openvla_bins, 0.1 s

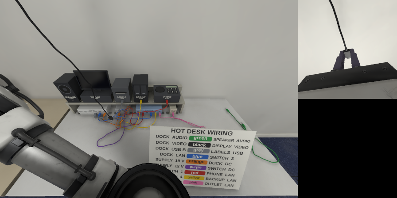R -290 -341 74, -4 -53 85, -100 3 -3, 19. Base. Head 0 43. Camera 625, 0 -73 -68

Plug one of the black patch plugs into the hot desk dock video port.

120 133 128 123 122 122 0 128 128 128 128 128
